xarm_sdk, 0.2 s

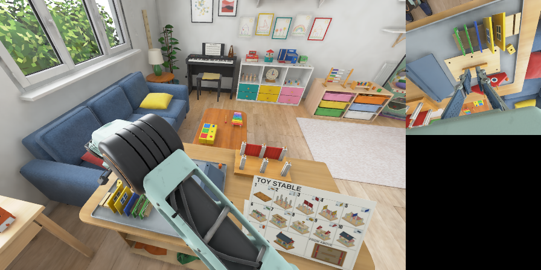R 373 544 195, 27 0 -96, -1 100 -1, 17. Base. Camera 4 154 811, 75 17 -63, 22 -98 0
arm.set_servo_cartesian([373.0, 544.5, 194.8, -179.6, 15.8, -179.3])
arm.set_gripper_position(105)
base.move(0.0, 0.0, 0.0)

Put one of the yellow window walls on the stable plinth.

arm.set_servo_cartesian([343.3, 588.7, 187.4, -179.9, 15.9, -179.3])
